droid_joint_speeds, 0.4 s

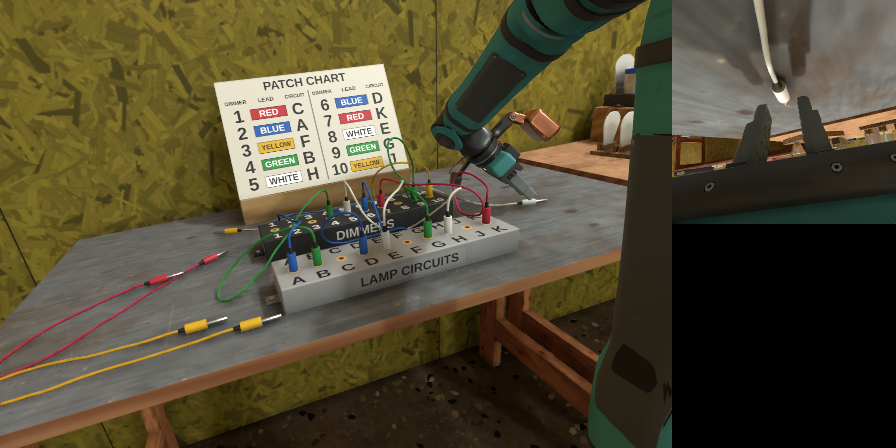R joints 29 0 118 -46 72 111, 466 -399 34, -36 -59 -72, 85 -52 -1, 28. Camera 4 355 312, 81 -46 -36, -53 -84 -11

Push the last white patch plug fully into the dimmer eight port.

[-0.02, 0.02, 0.04, -0.08, -0.01, 0.09, 0.75]
